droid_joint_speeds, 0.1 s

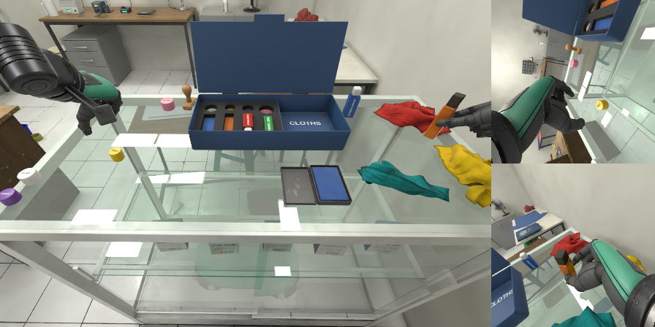R joints 91 101 -94 117 -129 35 -72, 502 -443 133, 61 45 -65, 60 -80 0, 9, tips 15 30 124, 15 64 125, 6 44 63, -10 42 56, -22 42 51. L joints 120 72 -116 120 56 -65 25, 504 318 130, 17 47 -87, -93 36 1, 35, tips 15 -12 125, 15 -81 125, 6 -43 74, -10 -40 66, -22 -39 60. Torso joints 360. Base. Head 0 44. Camera 94 0 414, 70 0 -71, 0 -100 0

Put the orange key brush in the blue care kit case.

[0.03, 0.01, 0.17, 0.02, 0.22, 0.15, -0.17, 1.00, 0.000, 0.000, 0.000, 0.000, 0.000, 0.000, 0.000, 0.000, 0.000, 0.000, 0.000, 0.000, 0.000, 0.000, 0.000, 0.00, 0.00, 0.00, 0.00, 0.00, 0.00, 0.00, 0.63, 0.000, 0.000, 0.000, 0.000, 0.000, 0.000, 0.000, 0.000, 0.000, 0.000, 0.000, 0.000, 0.000, 0.000, 0.000, 0.001, 0.000, 0.000, 0.00, 0.00, 0.00]
